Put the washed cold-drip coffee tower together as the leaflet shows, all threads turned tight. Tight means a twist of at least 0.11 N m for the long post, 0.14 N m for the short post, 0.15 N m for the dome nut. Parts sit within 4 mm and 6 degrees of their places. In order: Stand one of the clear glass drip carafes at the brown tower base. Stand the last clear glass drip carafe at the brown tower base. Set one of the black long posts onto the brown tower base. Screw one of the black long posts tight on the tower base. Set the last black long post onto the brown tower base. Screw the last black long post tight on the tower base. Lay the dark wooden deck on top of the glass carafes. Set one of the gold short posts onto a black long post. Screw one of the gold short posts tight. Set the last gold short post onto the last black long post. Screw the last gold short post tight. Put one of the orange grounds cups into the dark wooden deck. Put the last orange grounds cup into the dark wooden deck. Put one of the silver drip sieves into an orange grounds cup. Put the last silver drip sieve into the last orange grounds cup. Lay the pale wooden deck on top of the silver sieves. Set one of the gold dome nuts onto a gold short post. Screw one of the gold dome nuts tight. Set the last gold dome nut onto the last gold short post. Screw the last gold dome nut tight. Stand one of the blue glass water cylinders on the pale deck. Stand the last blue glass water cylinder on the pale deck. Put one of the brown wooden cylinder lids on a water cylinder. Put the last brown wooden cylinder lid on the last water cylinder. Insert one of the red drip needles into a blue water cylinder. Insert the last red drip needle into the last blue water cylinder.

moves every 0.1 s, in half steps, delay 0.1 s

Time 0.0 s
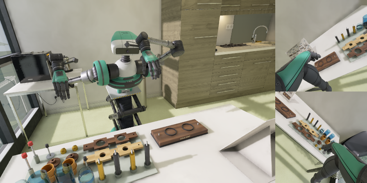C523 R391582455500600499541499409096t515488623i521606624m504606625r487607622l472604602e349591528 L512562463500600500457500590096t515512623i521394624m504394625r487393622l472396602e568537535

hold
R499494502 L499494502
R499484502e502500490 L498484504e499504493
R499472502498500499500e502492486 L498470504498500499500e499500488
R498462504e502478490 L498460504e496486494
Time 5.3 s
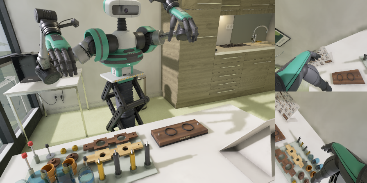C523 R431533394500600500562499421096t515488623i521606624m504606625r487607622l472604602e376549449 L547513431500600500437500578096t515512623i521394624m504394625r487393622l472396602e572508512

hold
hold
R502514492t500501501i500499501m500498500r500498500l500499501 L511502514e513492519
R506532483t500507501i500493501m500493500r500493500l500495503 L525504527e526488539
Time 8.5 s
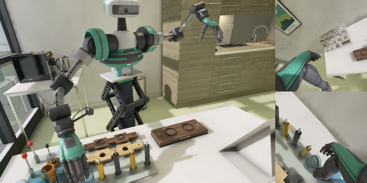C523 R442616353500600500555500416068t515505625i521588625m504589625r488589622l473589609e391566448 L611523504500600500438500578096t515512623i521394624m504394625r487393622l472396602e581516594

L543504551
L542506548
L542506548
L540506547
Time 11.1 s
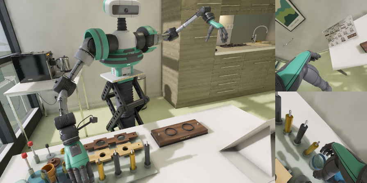C523 R444627355500600500555500416067t515505625i521588625m504588625r488589622l473589609e393570450 L629526525500600500438500578096t515512623i521394624m504394625r487393622l472396602e572516606

Rt500511500i500488500m500488500r500488500l500490500
Rt500511500i500489500m500490500r500489500
Rt500503500i500495500m500495500r500495500l500499499
Ri500499500m500500499r500496500l500496500
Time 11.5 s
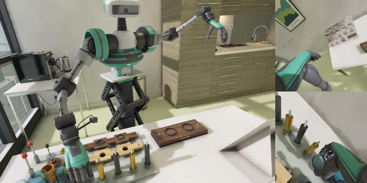C523 R444627355500600500555500416049t515513625i521577626m504578626r488576622l473579609e393570450 L629526525500600500438500578096t515512623i521394624m504394625r487393622l472396602e572516606

Rt500509499i500497499m500499499
Rt501517498i500493499m500497499
Rt501517497i500492499m500495499
Rt501517497i499489499m500492499r500498500l500498500
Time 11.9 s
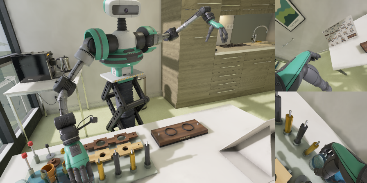C523 R444627355500600500555500416048t515515625i521578625m504578625r488574622l473575609e393570450 L629526525500600500438500578096t515512623i521394624m504394625r487393622l472396602e572516606

Rr500497500l500497500
hold
Rt501517497
R500496500
R500482500
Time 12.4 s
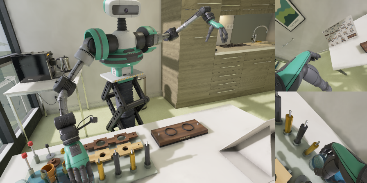C523 R444627355500600500555500416047t515515624i521577626m504578626r488571622l473573609e393570450 L629526525500600500438500578096t515512623i521394624m504394625r487393622l472396602e572516606

R500462500
R500444500
R500430500
R500416500
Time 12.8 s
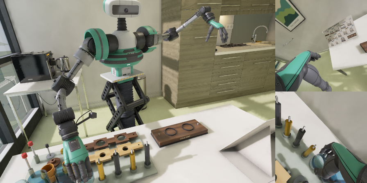C523 R444619354500600500555499416047t516515624i521577626m504578626r488571622l473573609e391568449 L629526525500600500438500578096t515512623i521394624m504394625r487393622l472396602e572516606

R502404501
R507398503
R514400509
R535416525502498501500
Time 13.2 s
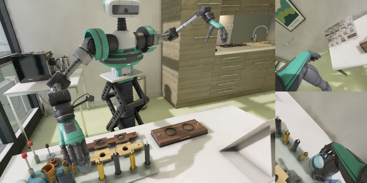C523 R444600355500600499555499416047t516515624i521577626m504578626r488571622l473573609e388562447 L629526525500600500438500578096t515512623i521394624m504394625r487393622l472396602e572516606

R559438540502496501500
R576472550500494500500t500517497i500489498
R582500555500494500500
R586514557500494500500
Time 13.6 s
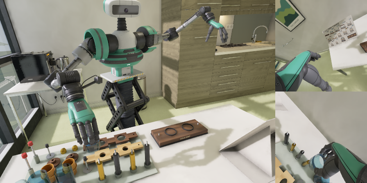C523 R456586362500600500557500418047t516515624i521577626m504578626r488571622l473573609e388560444 L629526525500600500438500578096t515512623i521394624m504394625r487393622l472396602e572516606

R586518557500494500500
R586518557501494498500
R586520557501494498500
R585520559500494500500
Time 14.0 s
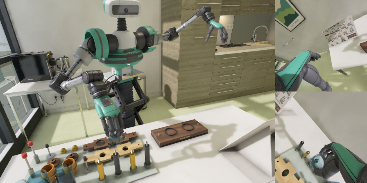C523 R475590375500600500560500420047t515515624i521577625m504578626r488571622l473573609e394564443 L629526525500600500438500578096t515512623i521394624m504394625r487393622l472396602e572516606

R585518559500494500500
R586518557501494498500
R586518557501494498500
R586518557500494500500
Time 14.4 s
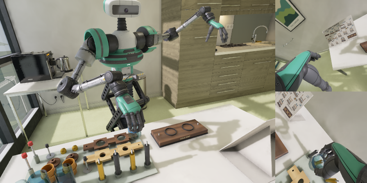C523 R494594387500600500564500423047t515515624i521577625m504578626r488571622l473573609e405570442 L629526525500600500438500578096t515512623i521394624m504394625r487393622l472396602e572516606

R584520556500494500500
R584520556500494500500
R585518559501494498500
R585518559500494500500
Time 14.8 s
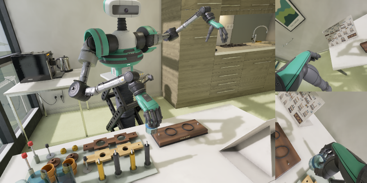C523 R513599399500600500567500426047t515515624i521577625m504578626r488571622l473573609e419576443 L629526525500600500438500578096t515512623i521394624m504394625r487393622l472396602e572516606

R586518557500494500500
R586518557501494498500
R586518557501494498500
R584518556500494500500
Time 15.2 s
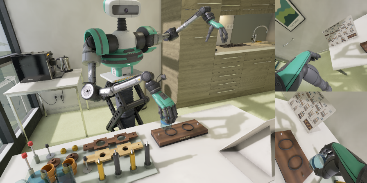C523 R532603412500600500570500429047t515515624i521577625m504578626r488571622l473573609e434579446 L629526525500600500438500578096t515512623i521394624m504394625r487393622l472396602e572516606

R583518558500494500500
R582518557499494497500e563486507
R579518554499494497500e558478498
R568520544500494500500e555484505
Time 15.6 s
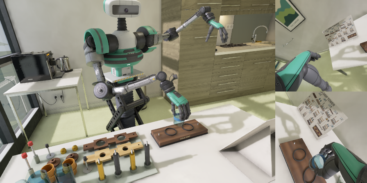C523 R551607424500600500574500432047t515515624i521577625m504578626r488571622l473573609e450578449 L629526525500600500438500578096t515512623i521394624m504394625r487393622l472396602e572516606

R558524537e549492518
R544526529e536496521
R532526521
R517524515
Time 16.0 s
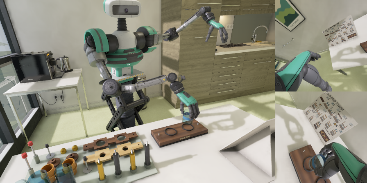C523 R564612433499600500576501435047t515515624i521577625m504578626r488571622l473573609e461576452 L629526525500600500438500578096t515512623i521394624m504394625r487393622l472396602e572516606

R508518506
R500512500
hold
hold
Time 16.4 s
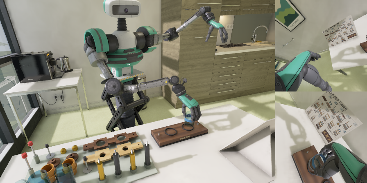C523 R567617435500600500576500434047t515515624i521577625m504578626r488571622l473573609e463576454 L629526525500600500438500578096t515512623i521394624m504394625r487393622l472396602e572516606

hold
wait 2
R496502498498500499500
R492504498
R490504498497500497500
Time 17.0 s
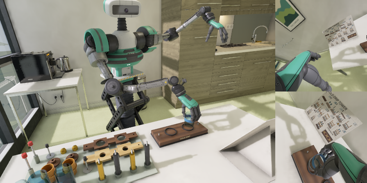C523 R566617434500600499576500435047t515515624i521577625m504578626r488571622l473573609e462576454 L629526525500600500438500578096t515512623i521394624m504394625r487393622l472396602e572516606

R488504497
R490506498498500499500
R496508498
R500510500t502517498i499490498m501492498
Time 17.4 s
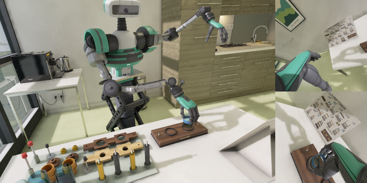C523 R564618434502600498576497435047t515515624i521577625m504578626r488571622l473573609e459577454 L629526525500600500438500578096t515512623i521394624m504394625r487393622l472396602e572516606

R500510500
R499508502
R499506502
R500502500
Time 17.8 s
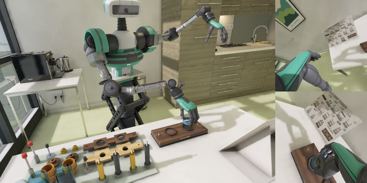C523 R564621434501600498576497435047t516514624i521576625m504577625r488571622l473573609e459578454 L629526525500600500438500578096t515512623i521394624m504394625r487393622l472396602e572516606

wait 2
Rt500511499i499494499m500496499
Rt500502500i500499500m500499500
Rt500499500i500501500m500501500r500501500l500501500
Rt500499500i500501500m500501500r500502500l500502500
Rt500498500i500502500m500502500r500503500l500503500
Rt500498500i500503500m500503500r500503500l500503500
Rt500493500i500507500m500507500r500510500l500511500
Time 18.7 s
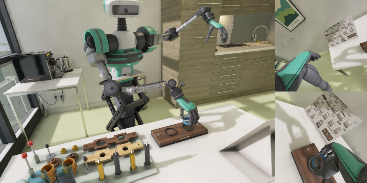C523 R564621434501600498576498435052t516512625i521579625m504579626r488573622l473575610e459578454 L629526525500600500438500578096t515512623i521394624m504394625r487393622l472396602e572516606

Rt500493500i500509500m500509500r500515500l500513500
hold
Rm500503500
Rl500503499
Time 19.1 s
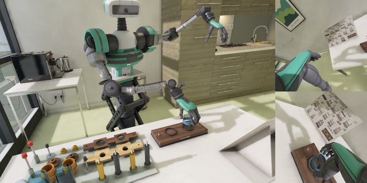C523 R564621434501600498576497435068t515505625i521588625m504588626r488588622l472588609e459578454 L629526525500600500438500578096t515512623i521394624m504394625r487393622l472396602e572516606

Rl500502499
hold
Rt500501500
R500492500
R500476500
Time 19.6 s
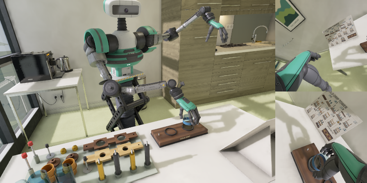C523 R564621434501600498576497435068t515505624i521588625m504588626r488588622l473587610e459578454 L629526525500600500438500578096t515512623i521394624m504394625r487393622l472396602e572516606

R495458497
R484444492
R466446482500504500500
R440466468500510500500
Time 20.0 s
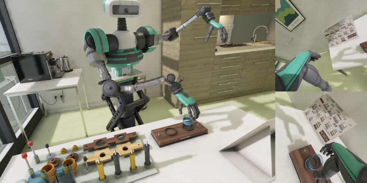C523 R562611433502600498575497434068t516505624i521588625m504588626r488588622l473587610e458577452 L629526525500600500438500578096t515512623i521394624m504394625r487393622l472396602e572516606

R417484455502512501500e431508473
R407494448502514501500
R404496449502516501500
R404498449500516500500
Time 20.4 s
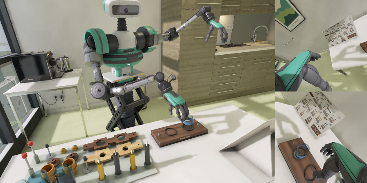C523 R544608423502600498568497427068t516505624i521588625m504588626r488588622l473587610e445579447 L629526525500600500438500578096t515512623i521394624m504394625r487393622l472396602e572516606

R406496450499516502500
R406496450501516503500
R404496449502514501500
R405498448500514500500e419482489
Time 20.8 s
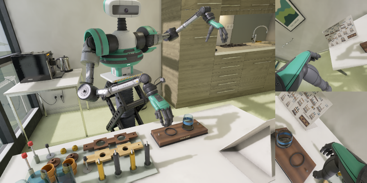C523 R523607412501600498559498419068t516505624i521588625m504588626r488588622l473587610e427579446 L629526526500600500438500578096t515512623i521394624m504394625r487393622l472396602e572516606

R405496448499516502500e421476490
R404496449501516503500
R406496450502516501500
R406496450500516500500
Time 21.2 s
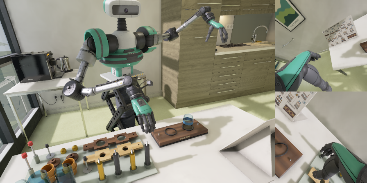C523 R502606401501600498549498413068t516505624i521588625m504588626r488588622l473587610e409575445 L629526525500600500438500578096t515512623i521394624m504394625r487393622l472396602e572516606

R406496450500516500500
R407496448502514501500
R407496448501514503500
R404496449499516502500
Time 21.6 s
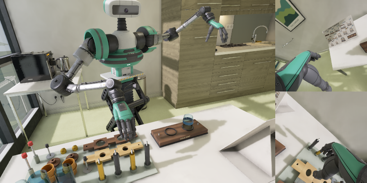C523 R481605390501600499539499408068t516505624i521588625m504588626r488588622l473587610e393567446 L629526525500600500438500578096t515512623i521394624m504394625r487393622l472396602e572516606

R404496449500516500500e443448509
R406496450500516500500e449448510
R407496448500516500500
R407496448502516501500
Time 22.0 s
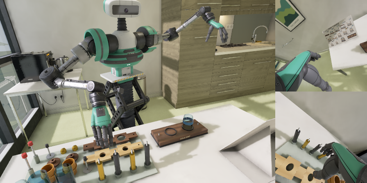C523 R460605379501600499528498404068t516505624i521588625m504588626r488588622l473587610e381556448 L629526525500600500438500578096t515512623i521394624m504394625r487393622l472396602e572516606

R406498450501516503500
R406496450499516502500
R404496449499516502500
R405496448500516500500
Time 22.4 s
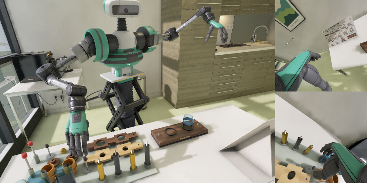C523 R439604368501600499516499401068t516505624i521588625m504588626r488588622l473587610e375551453 L629526525500600500438500578096t515512623i521394624m504394625r487393622l472396602e572516606

R405496448500516500500
R406498450499514502500e494492504
R406496450499514502500e495488497
R405494448499516502500e500488491
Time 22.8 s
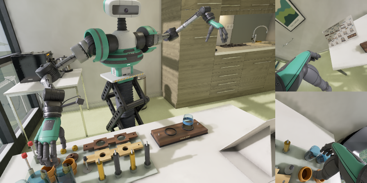C523 R418603358501600500505500400068t516505624i521588625m504588626r488588622l473587610e373551455 L629526525500600500438500578096t515512623i521394624m504394625r487393622l472396602e572516606

R407496448500516500500
R410496452500516500500
R417504455499514502500
R431520464499510502500
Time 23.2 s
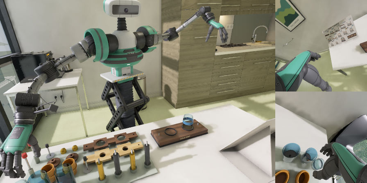C523 R398603347501600500493500400068t516505624i521588625m504588626r488588622l473587610e373548453 L629526525500600500438500578096t515512623i521394624m504394625r487393622l472396602e572516606

R453534474499508502500
R477544487
R493544497
R497534501500500500500e504504495
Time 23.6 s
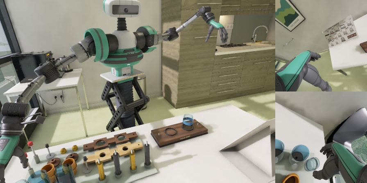C523 R389611342500600500488500401068t516505624i521588625m504588626r488588622l473587610e376548449 L629526525500600500438500578096t515512623i521394624m504394625r487393622l472396602e572516606

R500520500
hold
R502502501
hold
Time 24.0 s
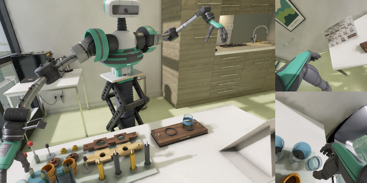C523 R389615342500600500489500401068t516505624i521588625m504588626r488588622l473587610e377549448 L629526525500600500438500578096t515512623i521394624m504394625r487393622l472396602e572516606

R500500500
R500504500i500499500
R500514500
R498524499
R498532499
